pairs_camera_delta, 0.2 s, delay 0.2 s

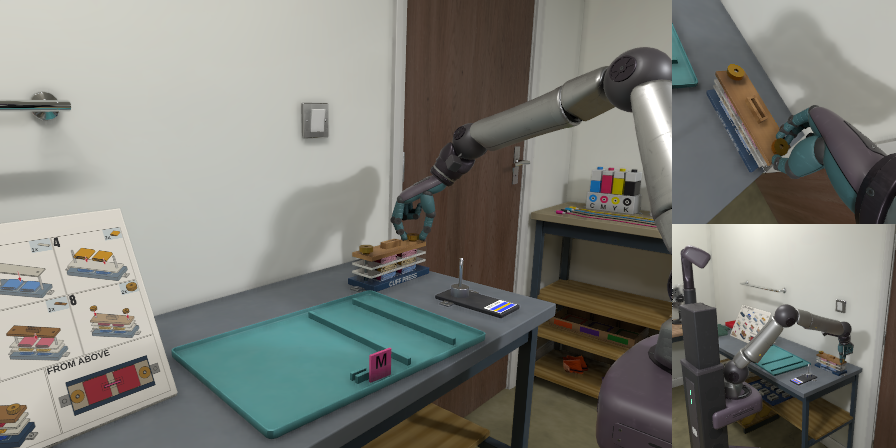R 174 23 1174, 0 98 21, -96 -6 27, 24, tips 15 27 124, 24 66 126, 6 66 126, -10 40 66, -21 39 59. Base. Camera 355, 0 -98 -21

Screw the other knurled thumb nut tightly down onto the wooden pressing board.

position x=+0 y=+0 z=+0 grip=-19 thumb thumb_x=+3 thumb_y=+27 thumb_z=-10 index index_x=-2 index_y=-17 index_z=-5 middle middle_x=+0 middle_y=-14 middle_z=-5 ring ring_x=+0 ring_y=+0 ring_z=-3 little little_x=+0 little_y=+0 little_z=-2 | base forward=+0 left=+0 turn_left=+0.0
